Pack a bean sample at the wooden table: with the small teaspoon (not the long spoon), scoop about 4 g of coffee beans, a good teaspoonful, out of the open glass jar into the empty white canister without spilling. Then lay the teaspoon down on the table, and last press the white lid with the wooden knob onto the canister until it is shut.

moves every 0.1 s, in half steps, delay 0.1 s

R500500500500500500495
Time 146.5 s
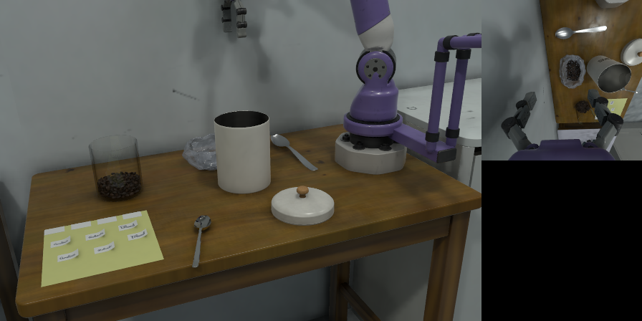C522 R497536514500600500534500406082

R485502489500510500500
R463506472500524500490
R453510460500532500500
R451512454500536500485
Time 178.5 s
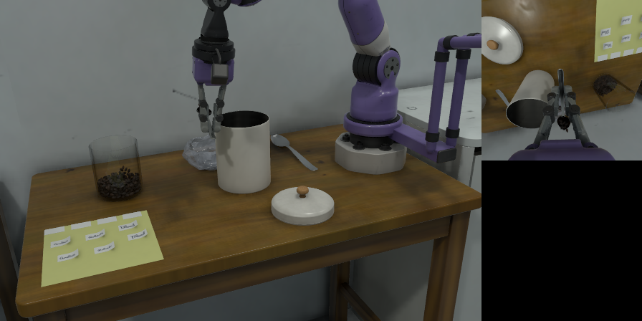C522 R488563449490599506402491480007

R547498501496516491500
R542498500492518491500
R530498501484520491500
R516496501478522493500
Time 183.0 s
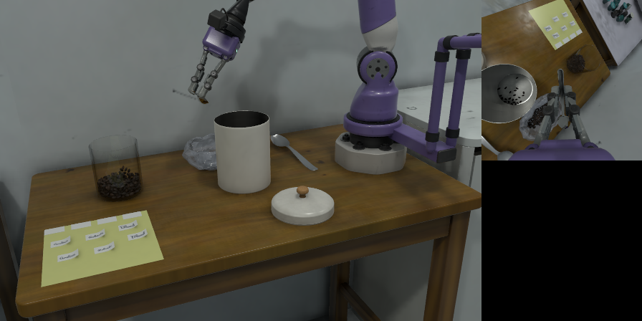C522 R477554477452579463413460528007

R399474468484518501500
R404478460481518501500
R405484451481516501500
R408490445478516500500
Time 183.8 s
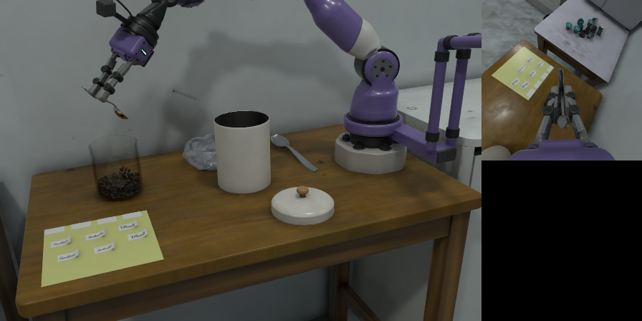C522 R437550456444569454422476557007

R486536498466500504500
R503536515465496510500
R510542522464494511500
R510548522465494510500
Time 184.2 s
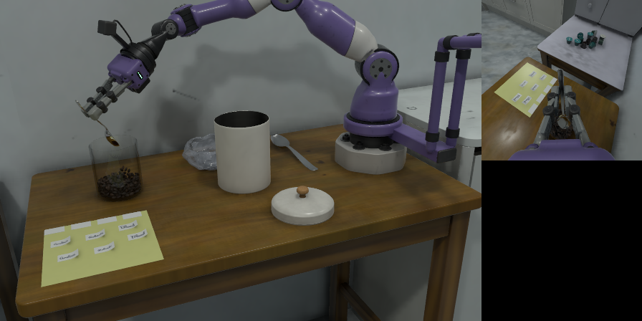C522 R434558456442552437422488562007

R508552519472498509500
R505554514479500508500
R501550509488500504500
R501542504496500498500
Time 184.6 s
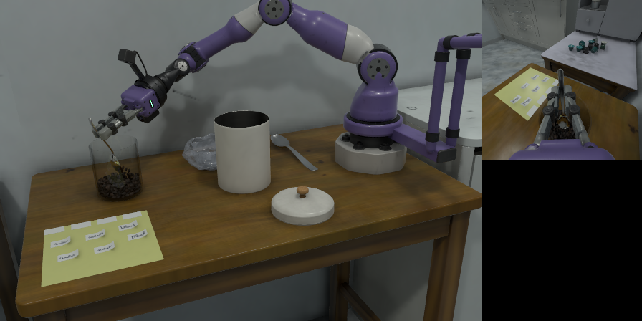C522 R436570460440534428422495562007

R500532503504498495500
R501522502510496493500
R501514502513496491500
R501508502514496488500
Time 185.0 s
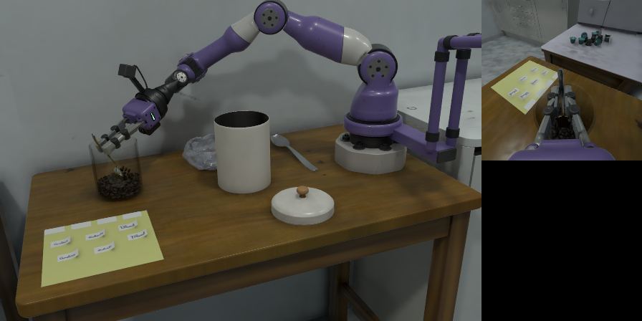C522 R436576460443540428420496561007

R503504500514494488500
R503500500515494490500
R502496499513496491500
R500492497511496492500
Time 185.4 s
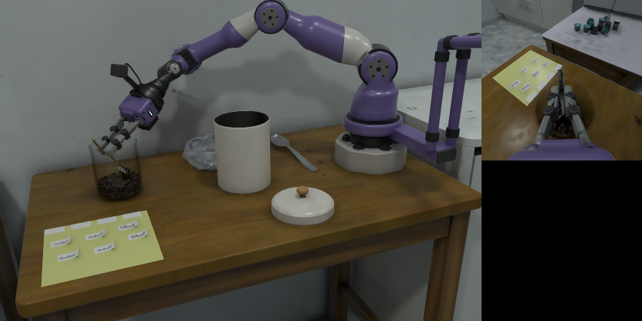C522 R437577461450552431418496557007

R500492497511494495500
R500492497511492495500
R501492494512492496500
R503492493515492497500
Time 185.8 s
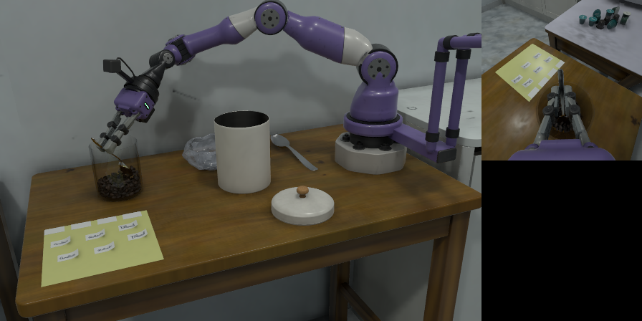C522 R437575460456560433415495552007

R501490492516492499500
R500490490516494499500
R501488487518494497500
R502488486520492501500
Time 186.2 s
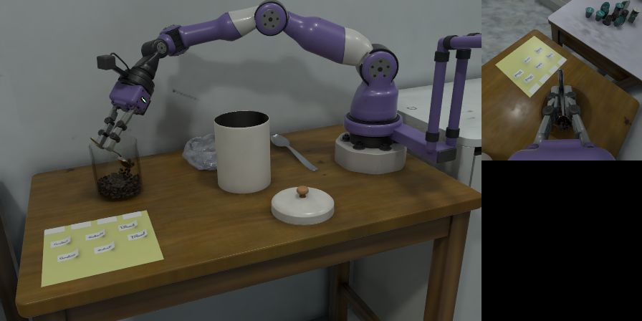C522 R437573458460569439412491547007

R504492485524488503500
R505492482527486501500
R507496483530484501500
R509500484531482505500
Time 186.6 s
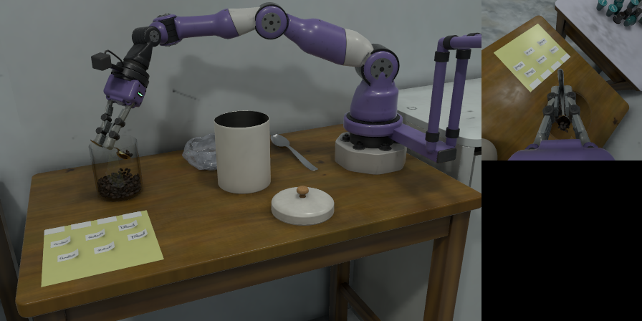C522 R438571454465580451408482535007

R509502484531480505500
R510504486531480503500
R512506489531478503500
R512506489528478502500
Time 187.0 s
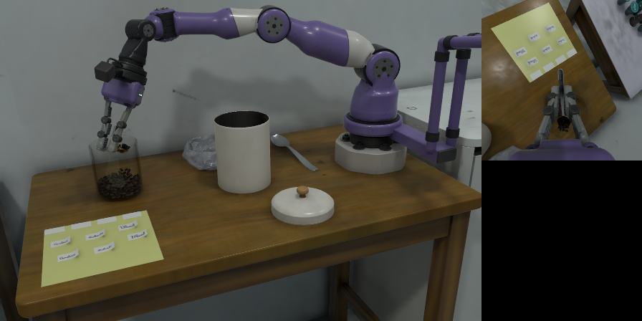C522 R440572451469589466405473515007

R512504489527476503500
R513504491527474503500
R514500488527474503500
R514496485524474503500
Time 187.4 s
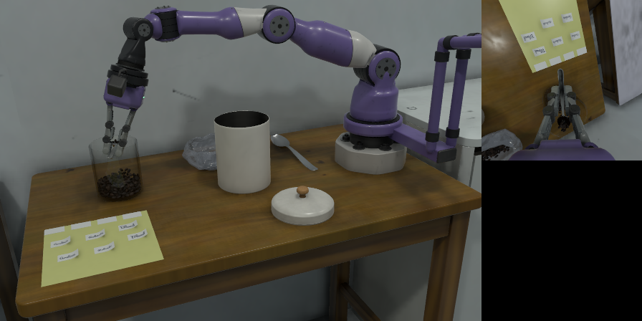C522 R443573449472594480405470490007

R512492486519476503500
R510490490517480500500
R505492494512488499500
R502498496
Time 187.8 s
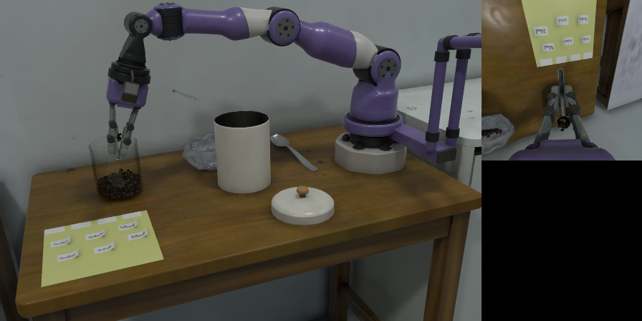C522 R446571446474596489409472470007

hold
hold
hold
hold
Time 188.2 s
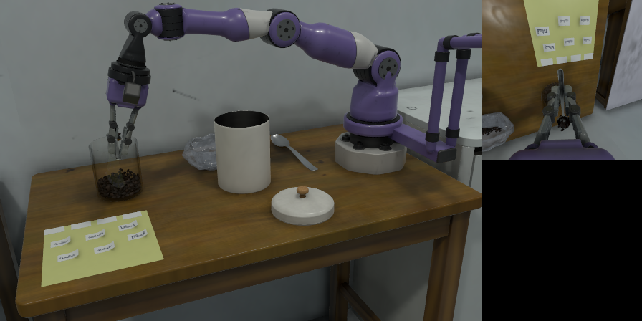C522 R446571446474596489409472470007

R501498502
R510490500506500498500
R519484499510500498500
R530484498511500495500
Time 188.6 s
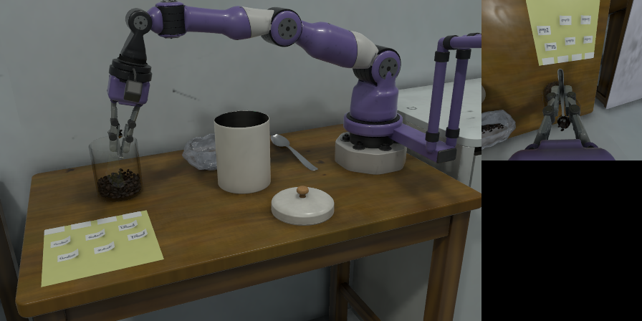C522 R447569446474596492409473469007

R537484501511500495500
R542486505510500493500
R547488504507500493500
R549492505505502494500
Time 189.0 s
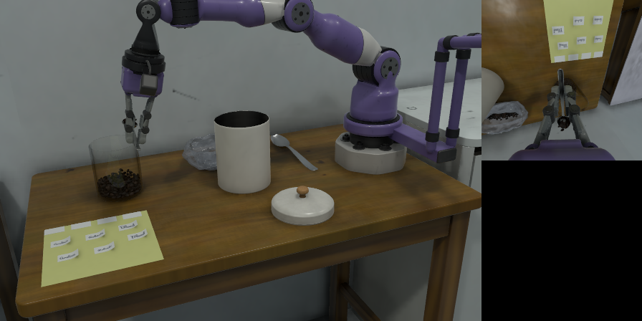C522 R455566446478598499408479467007

R552494505505504494500
R552496505503504493500
R552496505503506493500
R554496504503508493500
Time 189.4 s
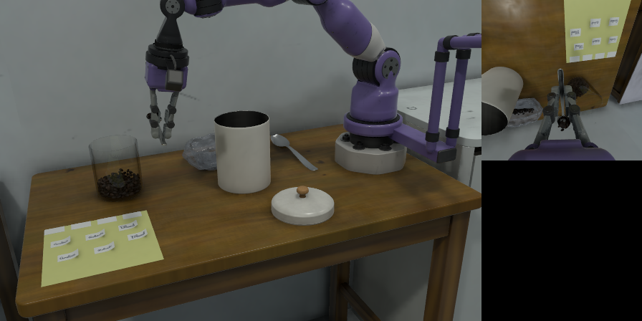C522 R467565447482598502406483469007

R554496504503508493500
R555496506503508493500
R555498506503508493500
R556498503503510493500
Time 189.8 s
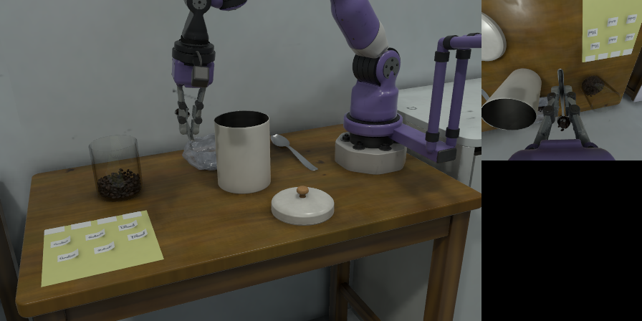C522 R479564449486599505404488475007

R554498504503510493500
R554498504500512493500
R551498503499516491500
R548498503496516491500
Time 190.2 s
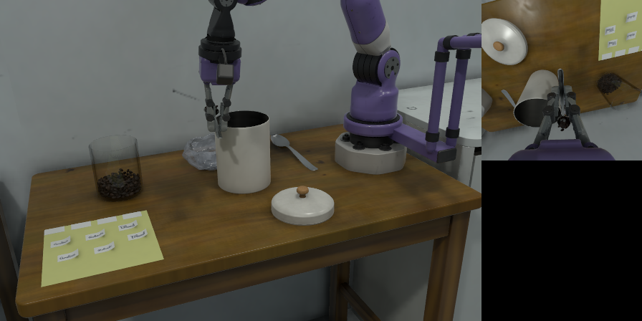C522 R491563449491599507402492483007

R544498501492518491500
R530498501485520493500
R517496503478520493500
R505496504471518496500
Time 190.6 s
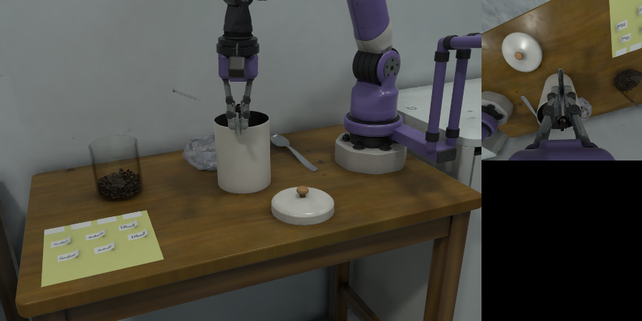C522 R499563450497600499400496497007

R498496504467514498500
R495496506466510500500
R494494509465508502500
R496494512465508505500
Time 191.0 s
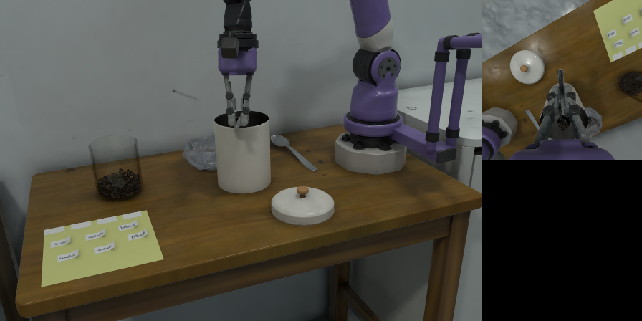C522 R498562451496597474400498508007

R498494514466508504500
R498496514466508504500
R498496514466508504500
R497496517467508506500
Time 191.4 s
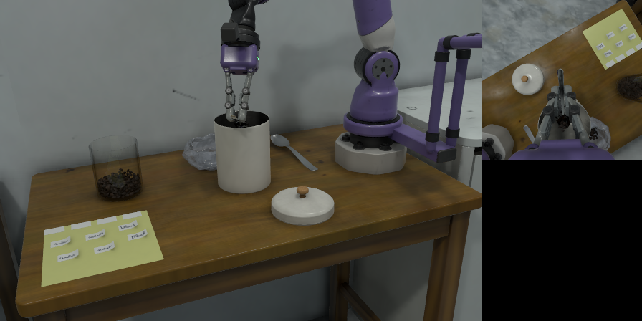C522 R498561454490586449401497515007

R497496517466508507500
R500496517466510507500
R501494519469510507500
R501492519467508508500
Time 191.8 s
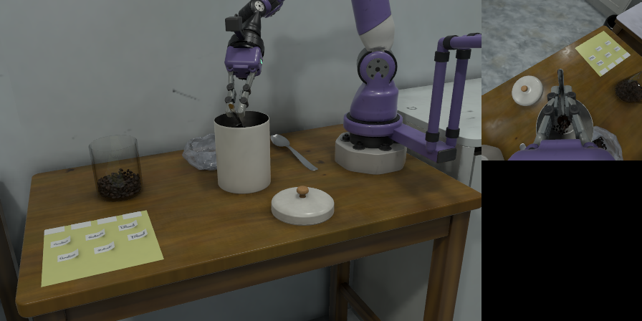C522 R497559458481568430403497523007

R501494519467506508500
R502494520467506508500
R503492518469508507500
R500486510482510505500
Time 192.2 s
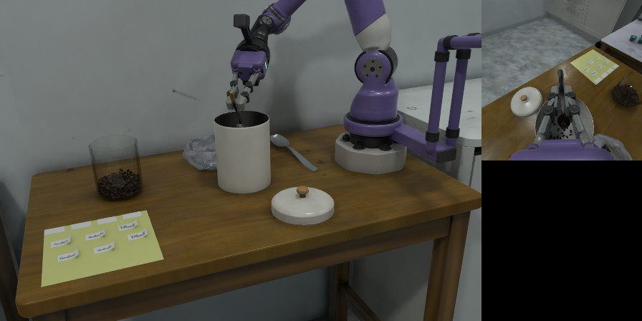C522 R498557462473546416404497529007

R498476501500512503500
R496462491518510497500
R495452482530506494500
R494450480533502494500
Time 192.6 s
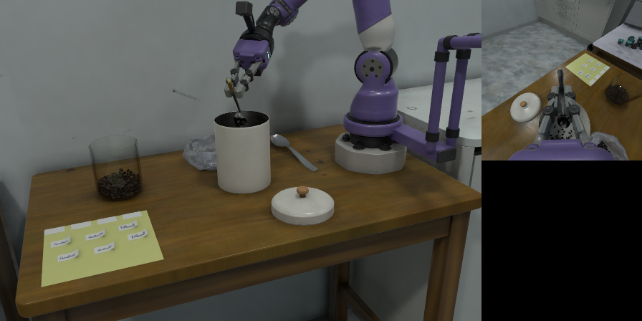C522 R497551462467550420407496536007

R493454486531500495500
R489474508531502505500
R482494530530502515500
R478510542530500518500
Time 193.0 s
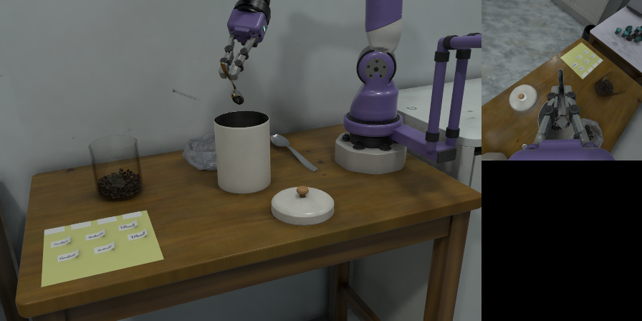C522 R495543462465568436408485535007

R480520548531500517500
R482528551533500516500
R485538552534498513500
R489554547531498510500
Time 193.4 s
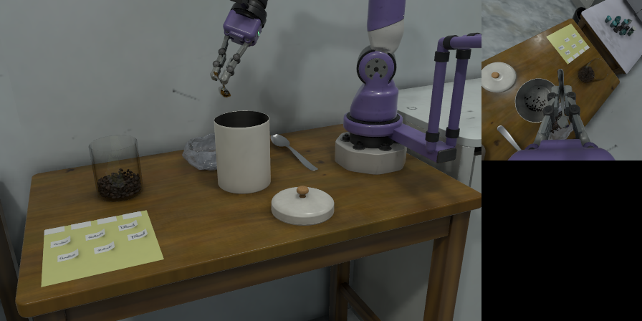C522 R490548472456576453411466529007

R493564539526498506500
R498546526517498503500
R500520510
R500508503503500500500
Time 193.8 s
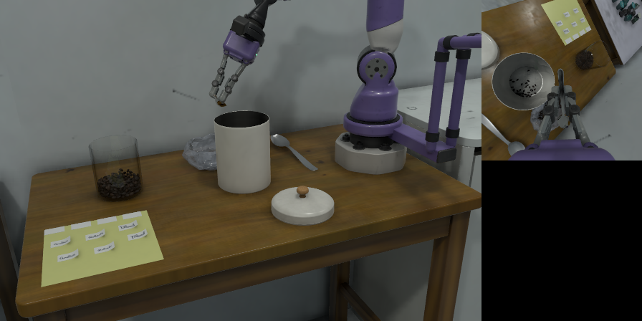C522 R489558479453581464412458521007

hold
hold
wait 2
R503456500503500500500
R507414500506500501500
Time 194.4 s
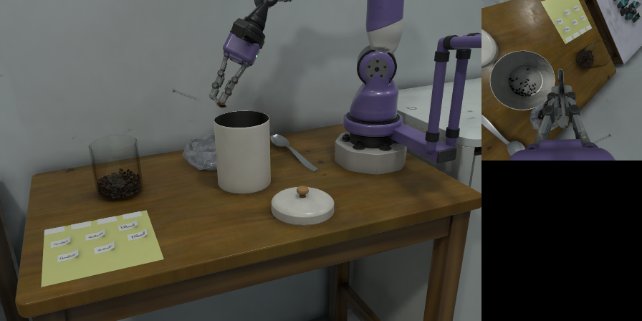C522 R489559480453581465412458521007

R509402496512498496500
R506408491516496491500
R492436471519492485500
R478472447520488479500
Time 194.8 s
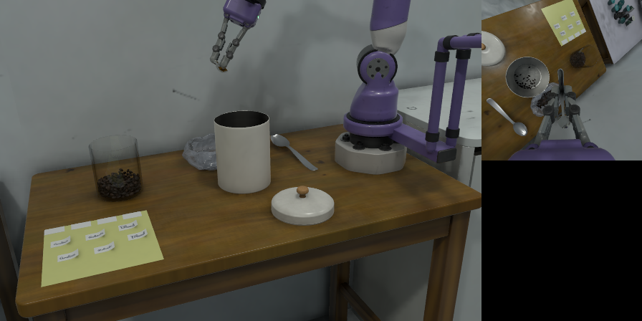C522 R491539479455585472410459516007

R471510430517486479500
R471538423513486481500
R476556424510486483500
R483564427509486484500
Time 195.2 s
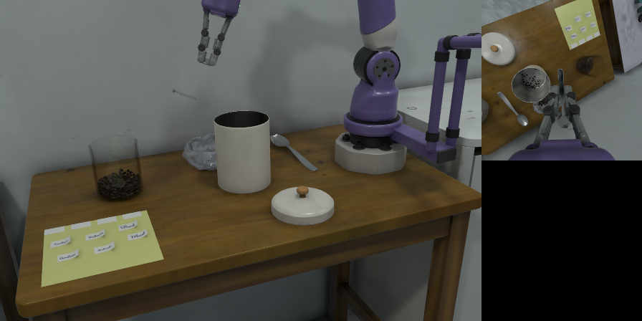C522 R485539465473594481404473502007

R491570428509486484500
R498572433510488486500
R503576437509488489500
R506580442510488490500
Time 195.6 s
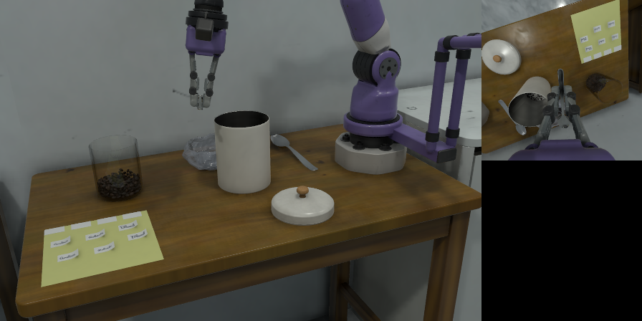C522 R483555449487598486402485491007

R511584446510488490500
R515586451511490492500
R516588457511490492500
R518588463511490495500
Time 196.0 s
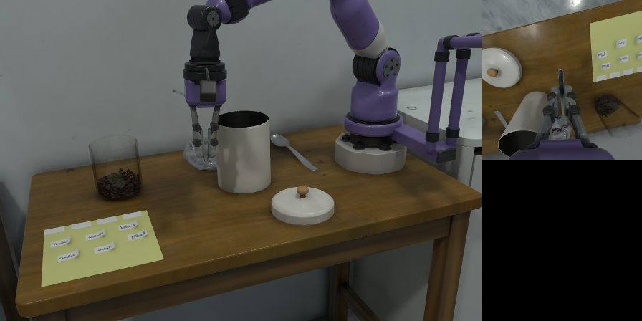C522 R485573437495600495402494481007

R516582474509492496500
R513572484508494497500
R509558489504496499500
R505544494
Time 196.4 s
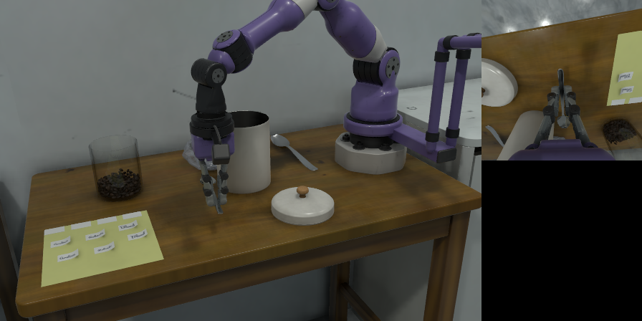C522 R488591430499600502403500475007

R502530499500498500500
R500518500500498500513
R500508500500500500500
hold
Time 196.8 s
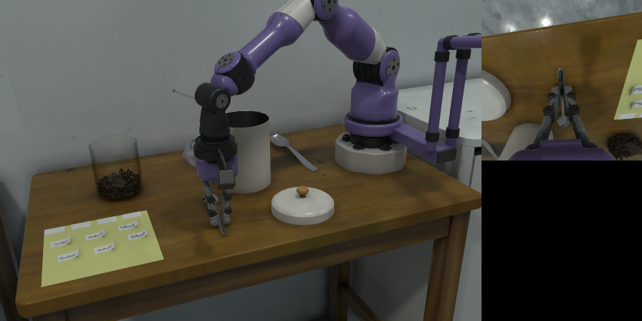C522 R489598430499600503404500473007

hold
hold
hold
hold
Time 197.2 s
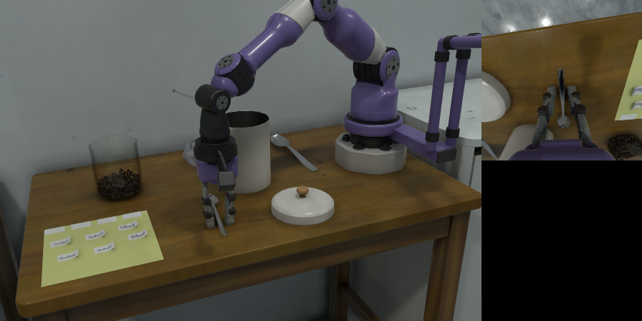C522 R489599430499600503404500474020

hold
R508460501500498500506
R521422502500494500512
R539418504497486500500
R556430510499480498516
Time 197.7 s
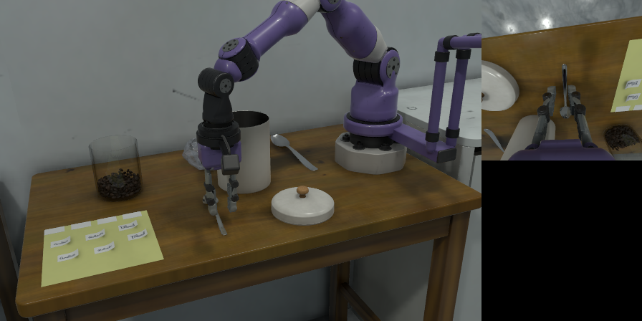C522 R491590430499600503404499472021

R571446514499476498500
R581462519499474498500
R588482524500470497500
R588500529500470497500
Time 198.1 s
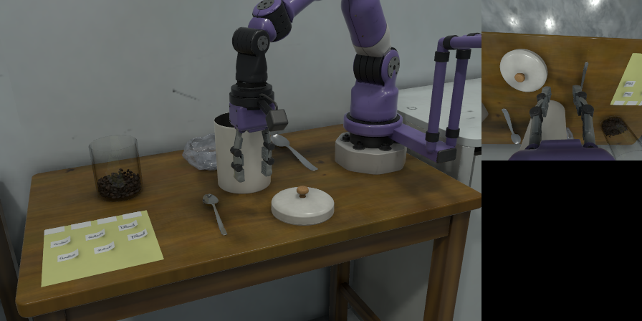C522 R506578433498600501410499455037

R578520531500474497500
R564534529499478496503
R540528519499486496500
R517512507499494498500
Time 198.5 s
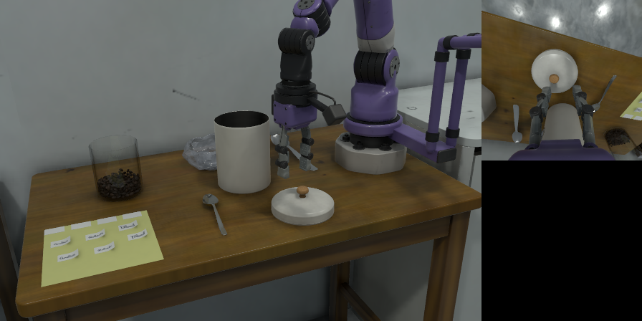C522 R523581439499600500421499438037

hold
hold
R500500500502500499500
hold
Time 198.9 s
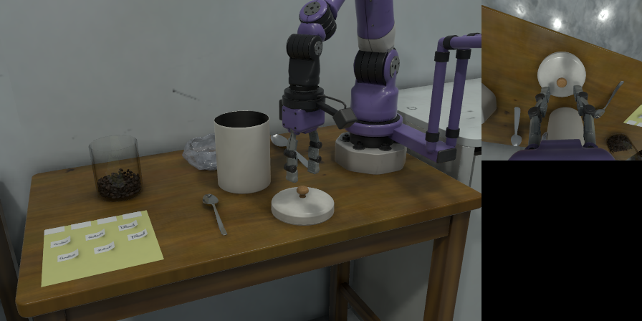C522 R525583440500600499423499436040

hold
R500516500500500500494
R500532500
R500538500
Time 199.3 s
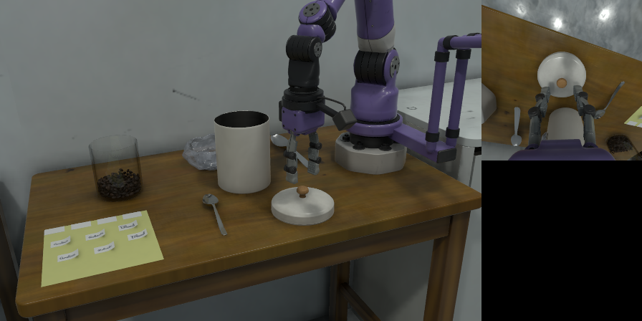C522 R525584440500600500423500436040

R500534500
R501522502
R501512502
hold
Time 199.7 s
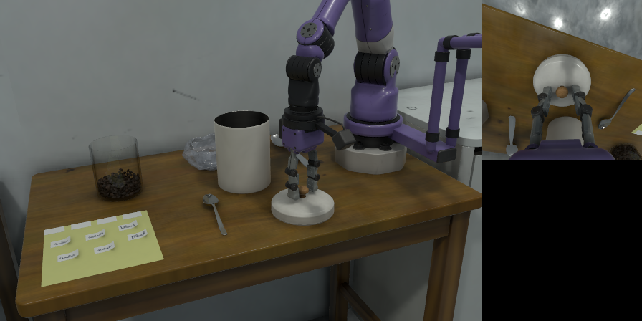C522 R525592440500600500423500436034

hold
R499500498500500500466
hold
R500500500
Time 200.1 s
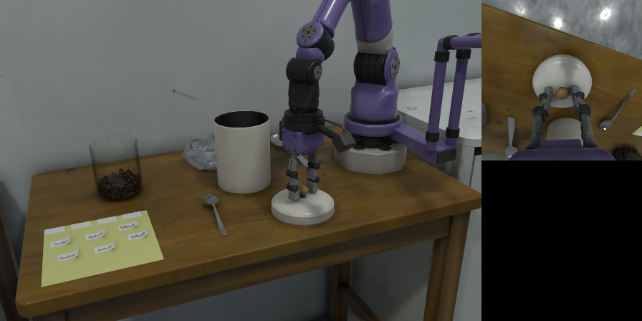C522 R525592440500600500423500436024

hold
hold
hold
R500468500500502500500
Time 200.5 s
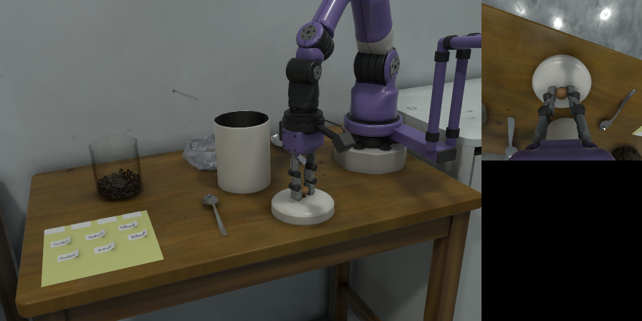C522 R525592440500600500423500436019

R500436500500504500500
R498420501500506500500
R498416501500510500500
R498412504500512500500
